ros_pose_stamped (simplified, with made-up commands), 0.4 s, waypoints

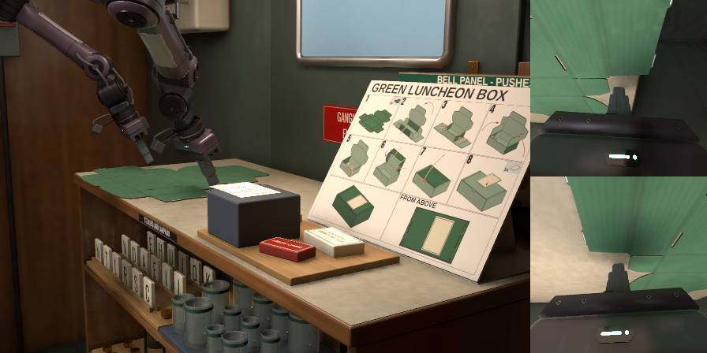R 612 -51 878, 44 8 -89, -17 99 0, 0. L 600 327 879, 45 -5 -89, 10 99 0, 0. Base. Camera -57 -1397 1161, 51 84 -18, 86 -52 0
right_pose: {position: {x: 0.6120, y: -0.0513, z: 0.8780}, orientation: {x: -0.081, y: 0.970, z: 0.019, w: 0.230}}
right_gripper: {position: 0.0000}
left_pose: {position: {x: 0.6001, y: 0.3273, z: 0.8788}, orientation: {x: 0.051, y: 0.972, z: -0.012, w: 0.230}}
left_gripper: {position: 0.0000}
base: {forward: 0.0000, left: 0.0000, turn_left: 0.000}

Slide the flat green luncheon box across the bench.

right_pose: {position: {x: 0.6043, y: -0.0423, z: 0.8641}, orientation: {x: -0.080, y: 0.970, z: 0.019, w: 0.230}}
right_gripper: {position: 0.0002}
left_pose: {position: {x: 0.5926, y: 0.3154, z: 0.8642}, orientation: {x: 0.051, y: 0.972, z: -0.011, w: 0.227}}
base: {forward: 0.0001, left: 0.0001, turn_left: 0.000}
